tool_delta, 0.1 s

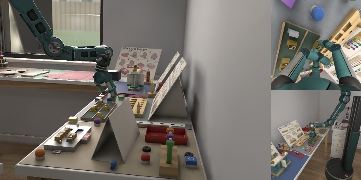R -111 325 1368, 44 90 -2, 89 -44 -9, 25, tips 0 29 107, 14 8 155, -15 9 155. Base. Camera 372, 1 20 98, 100 -4 0

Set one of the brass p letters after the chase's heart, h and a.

R458505481497494516485t500500499i485491492m515491492
